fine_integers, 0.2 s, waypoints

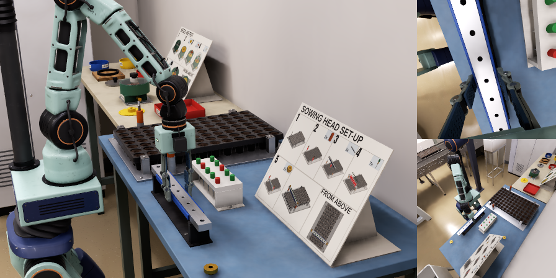R 292 -170 953, 0 -1 -100, 100 1 0, 43. Base. Camera -147 -1669 1656, 31 89 -34, 94 -35 -4
29215,-17037,95331,22088,22254,-113,4301,0,0,0

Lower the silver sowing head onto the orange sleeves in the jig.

29216,-17037,95730,22071,22249,-105,3328,-12,-13,0
